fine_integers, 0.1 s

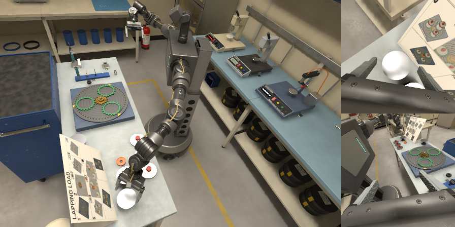R 389 -198 329, -12 87 -48, 99 16 4, 110. L 362 929 111, 25 41 -88, 85 -52 0, 110. Base. Camera 306 1244 1093, -15 -65 -75, -99 6 14
38914,-19786,32928,-14084,-16912,-8836,11000,36191,92931,11060,-24621,-13840,-6339,11000,0,0,0

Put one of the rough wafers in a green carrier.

38942,-19775,32918,-14085,-16911,-8834,11000,36406,93280,8888,-24616,-13837,-6349,11000,2,1,4
